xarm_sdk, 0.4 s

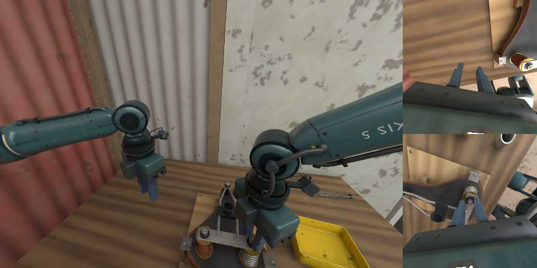R 324 -58 146, 1 0 -100, -86 -51 -1, 21. L 373 206 174, 0 -1 -100, -45 -89 1, 31. Base. Camera 120 17 465, 90 17 -40, 18 -98 0
right.set_servo_cartesian([323.5, -57.7, 145.8, -179.4, -0.3, -59.2])
right.set_gripper_position(162)
left.set_servo_cartesian([373.3, 205.7, 174.5, 179.7, -0.4, -26.5])
left.set_gripper_position(237)
base.move(0.0, 0.0, 0.0)

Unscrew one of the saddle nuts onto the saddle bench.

right.set_servo_cartesian([323.7, -57.5, 135.1, -179.4, -0.2, -59.2])
left.set_servo_cartesian([373.2, 205.6, 174.3, 179.7, -0.4, -26.5])
base.move(-0.2, 0.1, 0.0)
